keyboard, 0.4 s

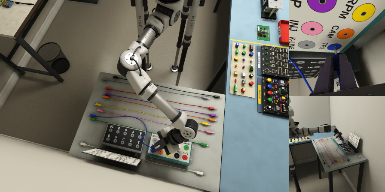R 5 879 103, -63 73 -26, 37 0 -93, 11. Base. Camera 952, -5 92 40, 100 5 0

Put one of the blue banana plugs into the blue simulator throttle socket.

> f6 x11
